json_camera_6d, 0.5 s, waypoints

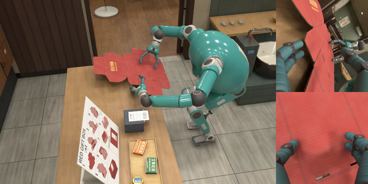R 74 -208 2064, -35 93 9, -93 -35 -7, 97, tips 0 -59 145, 12 54 147, -12 56 147. L -11 -67 1835, -26 -52 81, 52 -79 -34, 76, tips 0 47 146, 12 -46 147, -12 -46 147. Base. Camera 1218, -4 -76 -65
{"right": {"position": [0.074, -0.208, 2.064], "rotation": [0.040, 0.107, -0.993, -0.935, -0.347, -0.075], "gripper": 0.097, "thumb": [0.000, -0.059, 0.145], "index": [0.012, 0.054, 0.147], "middle": [-0.012, 0.056, 0.147]}, "left": {"position": [-0.011, -0.067, 1.835], "rotation": [-0.816, -0.331, -0.475, 0.516, -0.787, -0.338], "gripper": 0.076, "thumb": [0.000, 0.047, 0.146], "index": [0.012, -0.046, 0.147], "middle": [-0.012, -0.046, 0.147]}, "base": [0.000, 0.000, 0.000]}

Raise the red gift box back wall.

{"right": {"position": [0.071, -0.205, 2.066], "rotation": [0.053, 0.111, -0.992, -0.921, -0.380, -0.091], "gripper": 0.082, "thumb": [0.000, -0.051, 0.146], "index": [0.012, 0.055, 0.146], "middle": [-0.012, 0.054, 0.147]}, "left": {"position": [-0.023, -0.123, 1.890], "rotation": [-0.816, -0.330, -0.474, 0.515, -0.788, -0.338], "gripper": 0.077, "thumb": [0.000, 0.047, 0.146], "index": [0.012, -0.046, 0.147], "middle": [-0.012, -0.046, 0.147]}, "base": [-0.001, 0.000, 0.000]}
